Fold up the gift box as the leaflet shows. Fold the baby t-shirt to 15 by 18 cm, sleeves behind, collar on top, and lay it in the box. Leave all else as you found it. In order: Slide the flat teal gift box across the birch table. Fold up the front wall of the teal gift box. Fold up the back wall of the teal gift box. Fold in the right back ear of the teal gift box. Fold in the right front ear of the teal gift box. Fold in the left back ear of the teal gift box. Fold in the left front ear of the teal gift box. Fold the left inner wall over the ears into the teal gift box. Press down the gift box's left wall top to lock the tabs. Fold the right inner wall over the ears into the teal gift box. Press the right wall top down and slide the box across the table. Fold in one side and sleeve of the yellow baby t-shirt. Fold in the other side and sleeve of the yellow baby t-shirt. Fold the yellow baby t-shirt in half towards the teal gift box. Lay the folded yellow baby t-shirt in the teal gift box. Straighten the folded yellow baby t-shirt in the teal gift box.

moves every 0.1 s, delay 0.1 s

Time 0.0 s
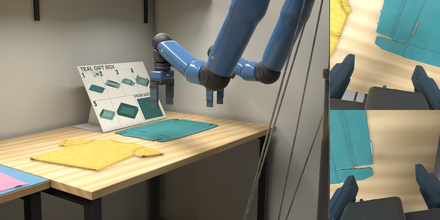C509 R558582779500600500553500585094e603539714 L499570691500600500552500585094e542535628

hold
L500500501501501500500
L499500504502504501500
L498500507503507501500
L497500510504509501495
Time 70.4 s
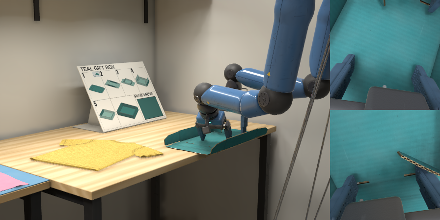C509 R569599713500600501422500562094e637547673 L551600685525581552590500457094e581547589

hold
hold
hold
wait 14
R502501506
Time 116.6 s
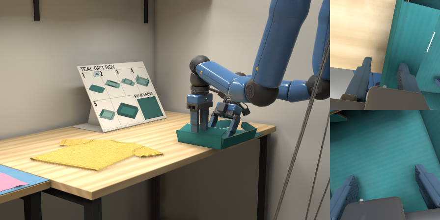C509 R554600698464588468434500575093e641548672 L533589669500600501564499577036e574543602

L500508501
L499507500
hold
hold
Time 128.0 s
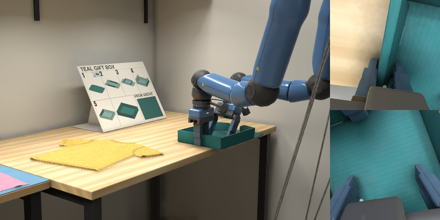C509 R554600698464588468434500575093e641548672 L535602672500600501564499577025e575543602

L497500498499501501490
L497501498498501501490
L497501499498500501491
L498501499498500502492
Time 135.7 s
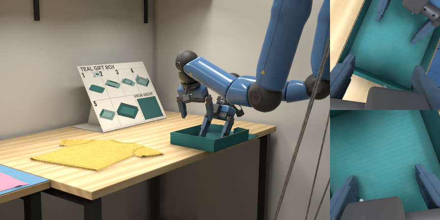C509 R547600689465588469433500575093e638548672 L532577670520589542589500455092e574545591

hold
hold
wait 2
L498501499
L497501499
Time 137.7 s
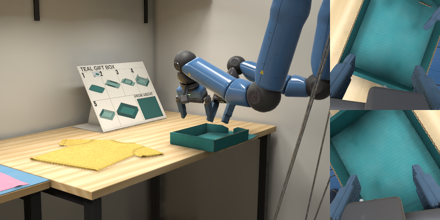C509 R552584693466589469452511587085e640548671 L531577670521588542588500453092e574545591

R515493509496511495497 L504503504
R516494509496511495500 L506505506
R516495509496511495496 L507508508
R516495510496511495500 L507510509
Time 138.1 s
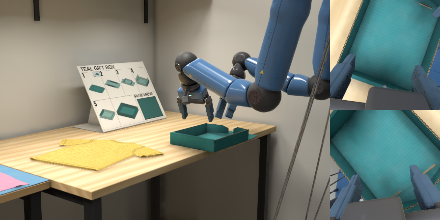C509 R559581697467589470469520593078e642548671 L533578672521588542588501453092e574545592

R517496510496512495497 L507510509
R518497510496512495500 L508511509
R518497510496511495496 L508512508
R518498510495511495500 L507511507
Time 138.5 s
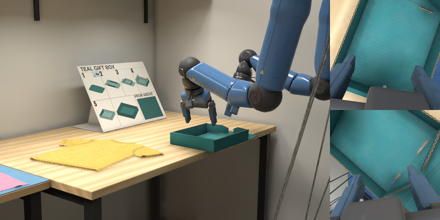C509 R566579701468590470488528595071e644548670 L536583676522588541588500453092e575545592

R518499510496511495497 L506511507
R518500511496511495500 L505512507
R518501511496512495500 L505513506
R518502510496512495500 L505512505
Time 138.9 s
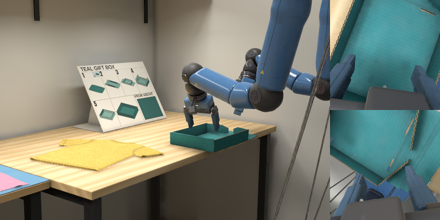C509 R574578706470590469507534594064e645548669 L539588679521588541588500453092e576545593

R519504510496511495495 L504512505
R520505511496511495500 L504513504
R520506511496511495497 L503514504
R520508511496511495500 L503513503
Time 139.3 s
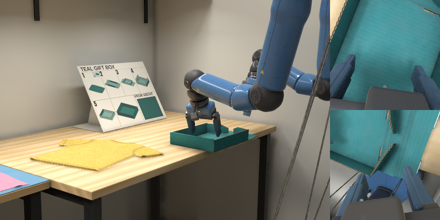C509 R583580711471590469526539588059e646548667 L541594681521588542588500453092e576545593

R520509512496512495497 L502511502
R520510512497512495500 L501509501
R520511511497511495500 L501507501
R518511510497510496500 L500507501
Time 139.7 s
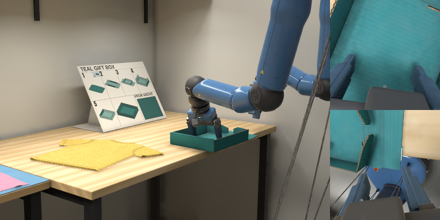C509 R592584716471590468544542579053e647548666 L542599682522588542588500453092e576545594

R516509509498508497497 L500507500
R512507506498506497500 L500508500
R508506505498504497500 L500509500
L500510500
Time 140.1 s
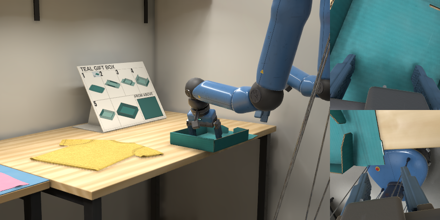C509 R599588719472590468556543571050e647548666 L542600683522588542588500453092e576545594

R500501502500501500500
hold
hold
hold
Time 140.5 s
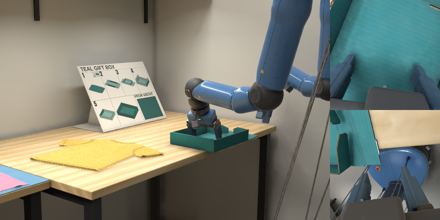C509 R600589720472590468558543570050e647548666 L542600683522588542588500453092e576545594

hold
R501508503499500499500
R502517504
R501523503
R499527501
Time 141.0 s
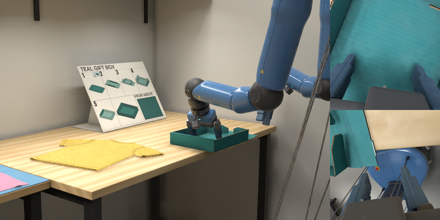C509 R601592721472590467558543569050e647548667 L542600683522588542588500453092e576545594

R498528500
R498527500
R497522499
R496517498
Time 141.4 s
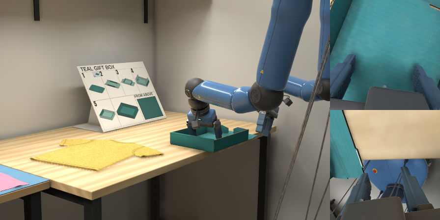C509 R601604720473590467558543569050e647548666 L542600683522588542588500453092e576545594

R496511497
R496505496
R497502498
R498501500
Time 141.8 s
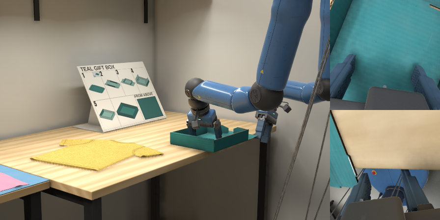C509 R599609719473590467558543569050e647548665 L542600683522588542588500453092e576545594

hold
hold
R498498500
R497494499
R497490499
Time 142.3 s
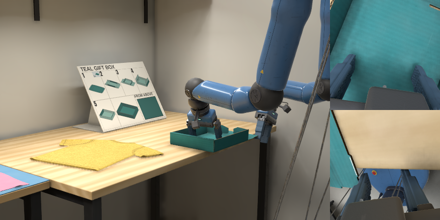C509 R599609718472590468558543569050e647548665 L542600683522588542588500453092e576545594

R497487499
R496485497
R495484496
R494485495500499499500
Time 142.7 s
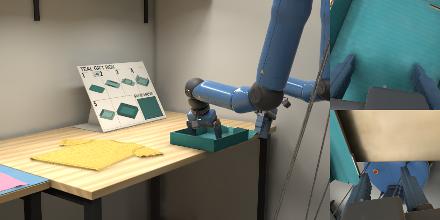C509 R598603718473591468558542569049e648548664 L542601683522588542588500453092e576545594

R493485494501499499500
R492485493502500498500
R491486493503500498500
R493491496
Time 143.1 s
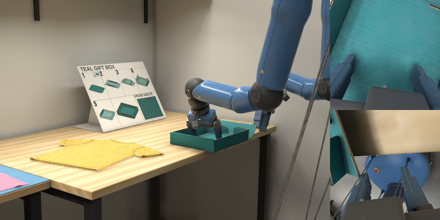C509 R596596715475592470559539571049e649548663 L542601683522588542588500453092e576545594

R496497499
hold
hold
R491498503501501499500
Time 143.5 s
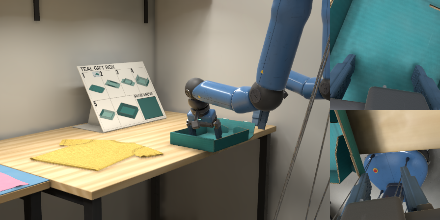C509 R595594714476593472559537572049e649548662 L542601683522588542588500453092e576545594

R483496504502501497500
R477497506503500497500
R475498508503500497500 L502510499500500500503
R474497509503501498500
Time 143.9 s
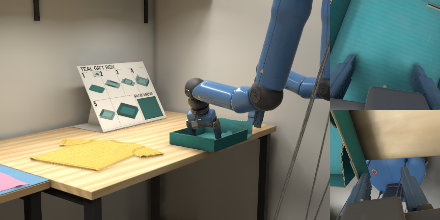C509 R590593715479594474560533573049e648548666 L541600683522588542589500454091e576545595

R475496510504501498503
R478495510504501498500 L502510499499500501500
R481495509503501497505
R484494507503501497500
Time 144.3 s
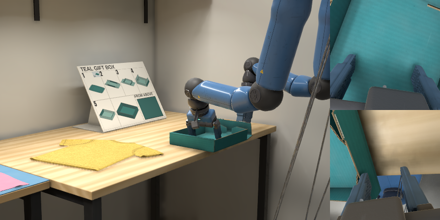C509 R580591719483596480561526574049e642548672 L541600683522588542589500454093e576545595

R487494505503500498500
R492499503502500499500 L502510498
R496505502
R498511501
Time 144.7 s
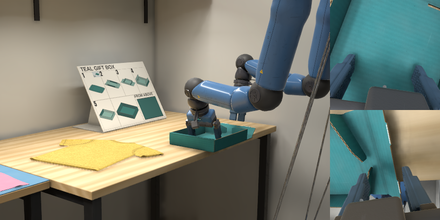C509 R575589721487598484562521575054e638547676 L541600683522588542589500454093e576545595

R499516500
R499518500
R499517500
R499513500
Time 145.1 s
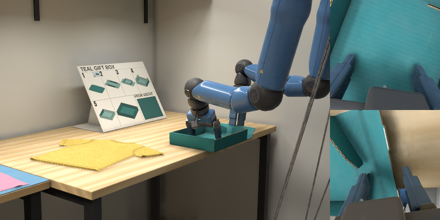C509 R574595721486598484562521575054e639547675 L541600683522588542589500454093e576545595

R499509500
R499505500
hold
hold
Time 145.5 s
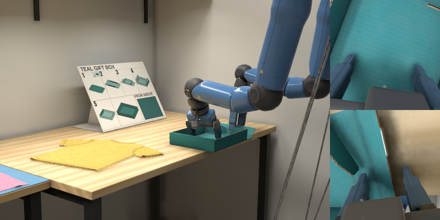C509 R574599721486598484562521575054e639547675 L541600683522588542589500454093e576545595

hold
hold
hold
R500500500
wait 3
R496500502499499500500
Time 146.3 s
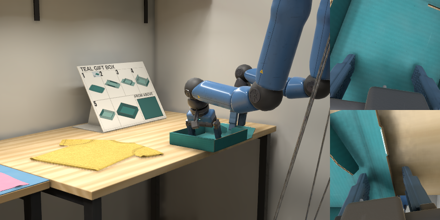C509 R574599720486598484562521575054e639547674 L541600683522588542589500454093e576545595

R492500503498498501504
R492500500498498502500
R493500496497499502509
R494501494497500502500
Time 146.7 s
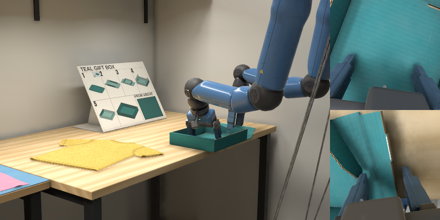C509 R572599721485597482560524576058e638547676 L541600683522588542589500454093e576545595

R495501494498500502500
R496501495
R496500497500500500500
R497498498504500496500
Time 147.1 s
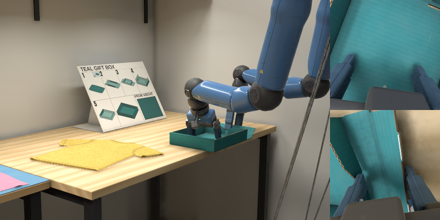C509 R570599718483596479559527576063e638547676 L541600683522588542589500454093e576545595

R498496499509500493490
R498495500511500492500
R499495500511500491490
R498495499510500491500
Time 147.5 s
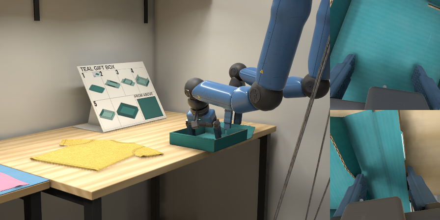C509 R569598717491599490561514578063e637547675 L541600683522588542589500454093e576545595

R497495498509500493500
R496497497505500496490
R496499496501500499490
R496500496498500501490
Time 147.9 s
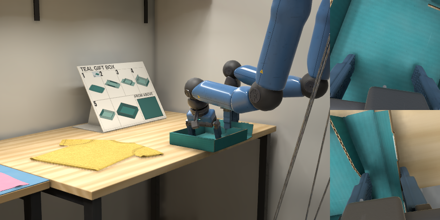C509 R569596716502600503562497578044e635547674 L541600683522588542589500454093e576545595

R496500497497500502490
R497501497496500503495
R497501498496500503500
R498501499
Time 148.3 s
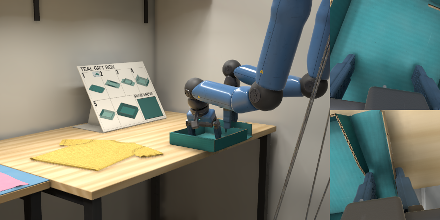C509 R567595715499600499562501579034e635547674 L541600683522588542589500454093e576545595

hold
R498501499
hold
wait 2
R498500499505500496500
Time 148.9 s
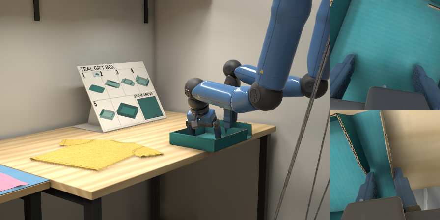C509 R567595715498600498562503578030e635547674 L541600683522588542589500454093e576545595

R498499499510500492500
R498499499512500491500
R498499499512500490504
R499498500512500490500
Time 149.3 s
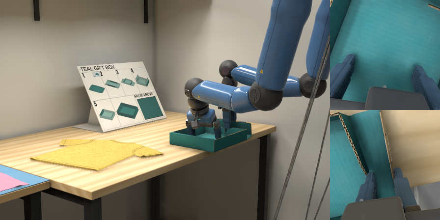C509 R567595714507599510561487578030e634547674 L541600683522588542589500454093e576545595

R499496500512500490507
R499496500512500491500
R499496501511500492500
R498496500508500493500
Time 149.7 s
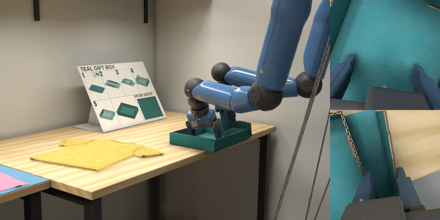C509 R567593714522593528558464574037e630546673 L541600683522588542589500454093e576545595

R498497500506500495500
hold
R499500500501500499500
hold
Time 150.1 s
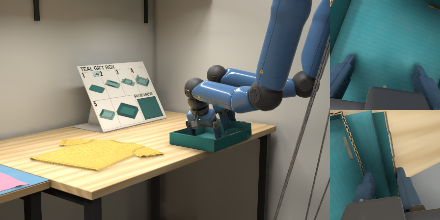C509 R567592714528589537555454570037e627546673 L541600683522588542589500454093e576545595

hold
hold
R499503501494501505496
R500505501488501509500
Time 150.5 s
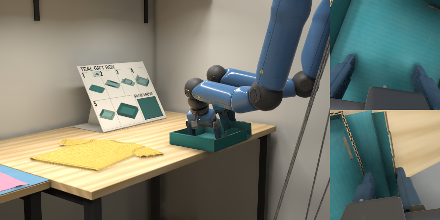C509 R567592714528589536555455570037e627546673 L541600683522588542589500454093e576545595

R500505502485500511500
R501505503485499511516
R502505505487500511500
R504505506488500510534
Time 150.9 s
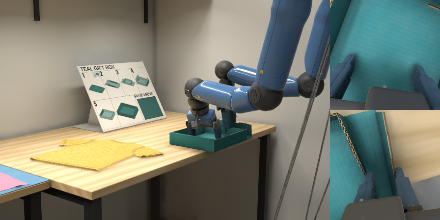C509 R568594715512598516560480577033e632547674 L541600683522588542589500454093e576545595

R505506506488500509500
R504507507489500509500
R502507505489500509500
R501508502489501508500
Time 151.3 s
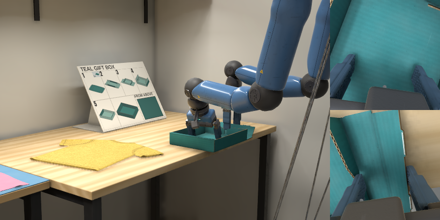C509 R570597718498600498562503579067e636547674 L541600683522588542589500454093e576545595

R500508500491501507500
R499506500492500506500
R499504500495500504500
hold
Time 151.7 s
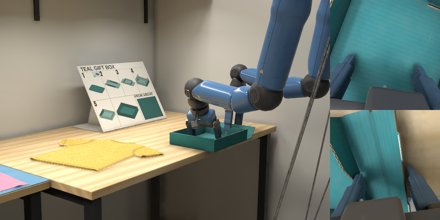C509 R570599718487598484561520577067e637547675 L541600683522588542589500454093e576545595

hold
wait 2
R498500499500500500490
R496499497500500500480
R496499496
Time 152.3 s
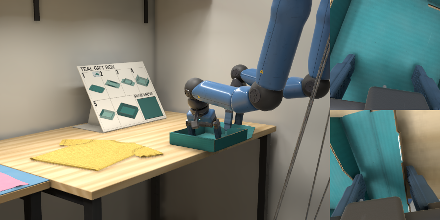C509 R570599718487598484561521577067e638547675 L541600683522588542589500454093e576545595

R496498496500499500470
R496499496
R496499496499500500500
R497499498
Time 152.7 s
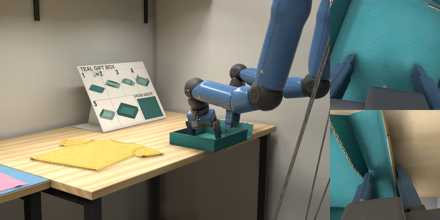C509 R568598716487598484560521577038e637547675 L541600683522588542589500454093e576545595

hold
hold
hold
R497499499502500498500
R497498498505500496500
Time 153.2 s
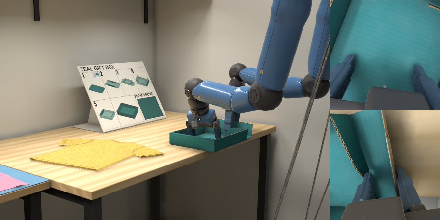C509 R568598715487598483560521577037e637547675 L541600683522588542589500454093e576545595

R497497498507500495500
R497497498507500494500
R497497498507500494500
R497496498507500494500
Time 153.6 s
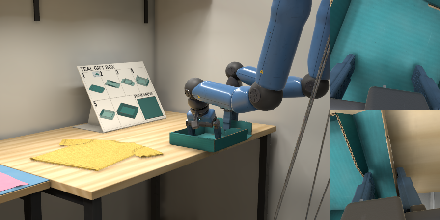C509 R567597714494600492561510578038e636547674 L541600683522588542589500454093e576545595

R497496497507500494500
R496496497507500495500
R496497497507500495500
R496497497506500495500
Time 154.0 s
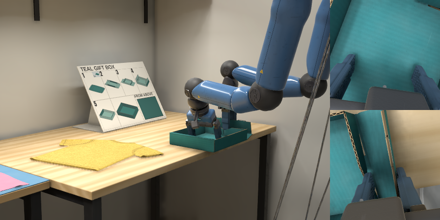C509 R566595713502600504562496579038e634547674 L541600683522588542589500454093e576545595

R497498498503501497500
R498499499
R498499499500500500500
hold
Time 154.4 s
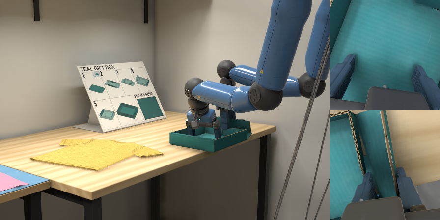C509 R565595712507599510562488578038e633547674 L541600683522588542589500454093e576545595

hold
R497499498500500499500
R496498496
R494496495497500503500
